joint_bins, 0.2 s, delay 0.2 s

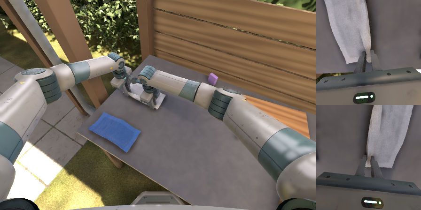R joints 57 3 -77 65 49 -85 0, 654 28 17, 10 -6 -99, 86 -49 12, 17. L joints 68 21 -92 56 -104 63 -82, 749 186 17, 10 -6 -99, -86 49 -12, 17. Torso joints 840. Base. Head 0 54. Camera 128 1 755, 58 0 -81, 0 -100 0

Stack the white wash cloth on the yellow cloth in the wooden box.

128 128 128 126 128 129 126 15 128 127 129 125 129 128 126 15 128 128 128 128 128 128
